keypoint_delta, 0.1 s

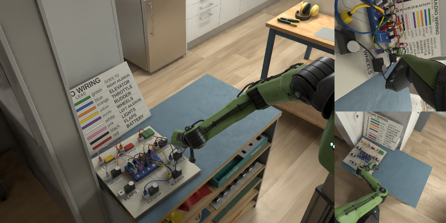R 37 1001 925, 34 81 48, -89 11 44, 0, tips 14 35 125, 17 52 126, 7 44 64, -10 41 57. Base. Camera 1941, -3 66 75, 100 4 0

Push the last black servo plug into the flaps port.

R500494500500498501500498501t502511497i501492497m500500501r500501500 B500500500
